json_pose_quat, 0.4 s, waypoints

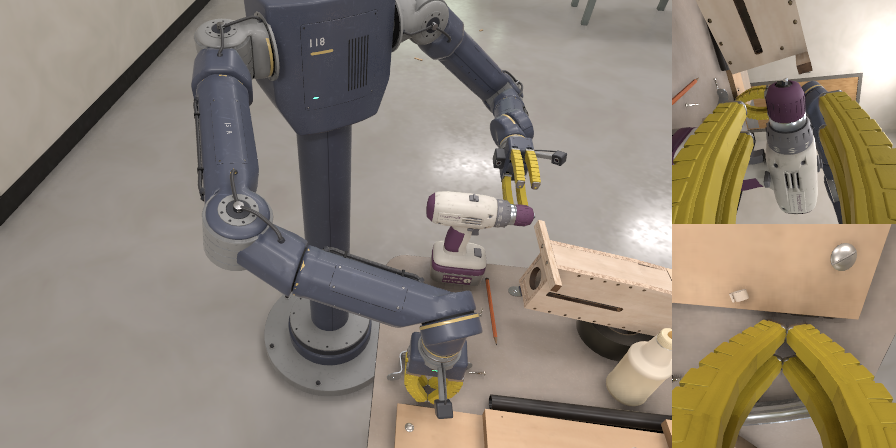R 697 -127 17, 0 0 -100, -58 -81 0, 0. L 499 219 197, 81 -58 -4, 3 -3 100, 57. Camera 989 -453 852, -64 31 -70, 45 89 -1
{"right": {"position": [0.697, -0.127, 0.017], "rotation": [0.001, 0.952, -0.307, -0.001], "gripper": 0.000}, "left": {"position": [0.499, 0.219, 0.197], "rotation": [0.615, 0.641, 0.330, 0.319], "gripper": 0.057}}

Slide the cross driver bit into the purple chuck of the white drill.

{"right": {"position": [0.698, -0.127, 0.039], "rotation": [0.001, 0.950, -0.311, -0.001], "gripper": 0.040}, "left": {"rotation": [0.615, 0.641, 0.330, 0.318], "gripper": 0.056}}
